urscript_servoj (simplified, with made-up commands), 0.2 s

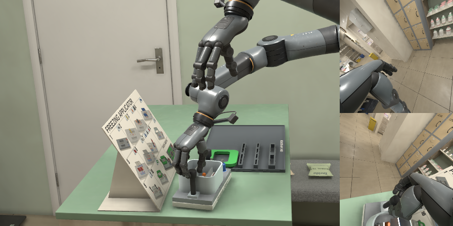R joints 77 31 -78 61 -102 42 -165, 664 56 118, 0 0 -100, 83 56 0, 31, tips 17 22 123, 26 69 125, 6 70 124, -13 40 67. L joints 101 82 -71 83 -106 97 -117, 601 337 462, 0 0 -100, -71 -70 0, 96, tips 17 13 122, 29 -106 123, 6 -107 125, -18 -107 121. Torso joints 758. Camera 683 1517 748, 2 -96 -29, -100 0 -7
right: servoj([1.3392, 0.5343, -1.3676, 1.0560, -1.7857, 0.7363, -2.8773])
right: rq_move(172)
right: set_thumb([0.017, 0.022, 0.123])
right: set_index([0.026, 0.069, 0.125])
right: set_middle([0.006, 0.070, 0.124])
right: set_ring([-0.013, 0.040, 0.067])
left: servoj([1.7594, 1.4274, -1.2448, 1.4479, -1.8544, 1.6954, -2.0468])
left: rq_move(0)
left: set_thumb([0.017, 0.013, 0.122])
left: set_index([0.029, -0.106, 0.123])
left: set_middle([0.006, -0.107, 0.125])
left: set_ring([-0.018, -0.107, 0.121])
set_torso([0.758])

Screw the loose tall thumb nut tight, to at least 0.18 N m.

right: servoj([1.3395, 0.5364, -1.3682, 1.0604, -1.7874, 0.7368, -2.8732])
right: rq_move(185)
right: set_thumb([0.017, 0.025, 0.123])
right: set_index([0.026, 0.066, 0.125])
right: set_middle([0.006, 0.067, 0.123])
right: set_ring([-0.013, 0.039, 0.067])
left: servoj([1.7601, 1.4273, -1.2446, 1.4491, -1.8544, 1.6965, -2.0459])
